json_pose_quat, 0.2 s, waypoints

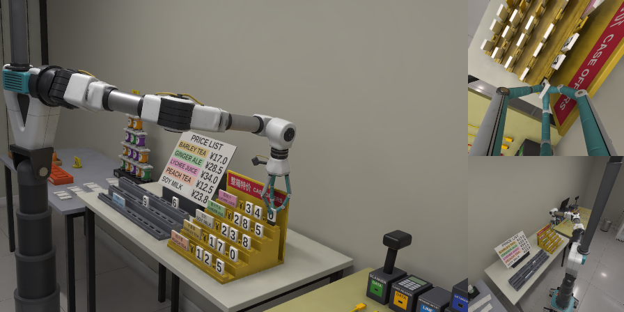R 466 -736 202, 10 8 -99, 97 -23 8, 3, tips 0 -14 199, 4 3 199, -5 3 199. Base. Camera -898 -1525 774, 79 56 -24, 59 -80 6
{"arm": {"position": [0.466, -0.736, 0.202], "rotation": [0.001, -0.782, -0.621, -0.063], "gripper": 0.003, "thumb": [0.000, -0.014, 0.199], "index": [0.004, 0.003, 0.199], "middle": [-0.005, 0.003, 0.199]}, "base": [0.000, 0.000, 0.000]}

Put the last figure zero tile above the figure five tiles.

{"arm": {"position": [0.466, -0.736, 0.193], "rotation": [-0.002, -0.782, -0.620, -0.060], "thumb": [0.000, -0.004, 0.196], "index": [-0.009, -0.005, 0.193], "middle": [0.008, -0.005, 0.193]}}
